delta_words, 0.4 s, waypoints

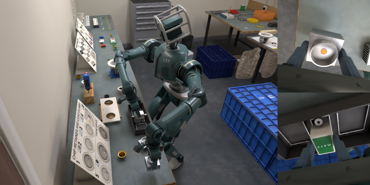R -3 900 1057, 30 95 7, -22 0 98, 39. L 66 880 668, 1 100 0, -23 0 97, 63. Base. Camera 971, 0 57 82, 100 0 0

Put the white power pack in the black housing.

R down 18 tipaway 0 close 10 L up 1 close 10
